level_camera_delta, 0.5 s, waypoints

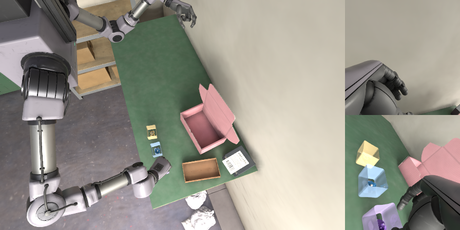R -82 980 189, 18 98 6, 44 -14 89, 17, tips 15 24 124, 22 70 125, 5 43 74, -11 40 66, -27 37 59. L 57 666 848, 20 59 -78, -97 0 -25, 31, tips 15 -24 124, 23 -70 125, 5 -70 125, -11 -40 66, -27 -37 59. Base. Camera 1057, -3 90 44, 100 3 0

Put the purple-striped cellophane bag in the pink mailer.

R499487502500497500497t500503500i500497500m500500500r500500500l500501499 L500500500500500500501t500500500i500499501m500500500r500500499l500500499 B500500500
